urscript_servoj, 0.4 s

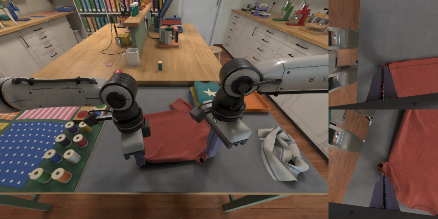R joints 109 41 -107 123 -74 82 -27, 332 -153 873, -12 -3 -99, 96 25 -12, 3. L joints 88 32 -89 121 97 -88 13, 313 77 850, -14 -4 -99, 96 25 -15, 3. Torso joints 287. Base. Head 0 46. Camera 151 0 1258, 70 0 -72, 0 -100 0
servoj([1.8987, 0.7140, -1.8699, 2.1410, -1.2911, 1.4296, -0.4751]) # right
rq_move(250) # right
servoj([1.5362, 0.5538, -1.5553, 2.1043, 1.6894, -1.5445, 0.2312]) # left
rq_move(248) # left
set_torso([0.287])
set_base([0.000, 0.000, 0.0000])
set_head([-0.0009, 0.7982])

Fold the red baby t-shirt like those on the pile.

servoj([1.8792, 0.6085, -1.8403, 1.8956, -1.1925, 1.5297, -0.6105]) # right
rq_move(255) # right
servoj([1.5196, 0.5706, -1.5224, 1.9897, 1.7912, -1.5736, 0.1050]) # left
rq_move(243) # left
set_head([-0.0009, 0.8002])
